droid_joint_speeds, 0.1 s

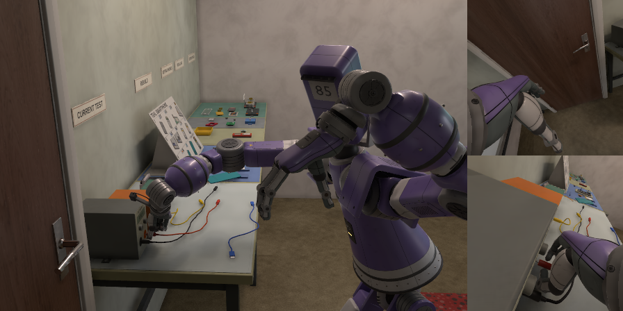R joints 112 24 -104 62 -112 96 -29, 632 -246 966, 28 2 -96, -28 -95 -11, 11, tips 18 28 106, 18 64 108, 6 44 69, -10 41 62. L joints 39 112 23 88 111 -92 7, 368 456 1353, 0 0 -100, -100 0 0, 96, tips 15 12 123, 21 -106 124, 4 -106 125, -13 -107 122. Torso joints 463. Base. Camera 599 1145 1667, -17 -94 -29, -98 18 -2

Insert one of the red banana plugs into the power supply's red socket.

[0.04, 0.23, -0.04, 0.66, -0.15, 0.04, 0.46, 0.91, 0.000, 0.000, 0.000, 0.000, 0.000, 0.000, 0.000, -0.005, 0.012, 0.000, 0.000, 0.000, -0.01, 0.00, 0.00, -0.01, 0.00, 0.01, -0.01, 0.00, 0.000, 0.000, 0.000, 0.000, 0.000, 0.000, 0.000, 0.000, 0.000, 0.000, 0.000, 0.000, 0.000, 0.000, 0.000, 0.00]
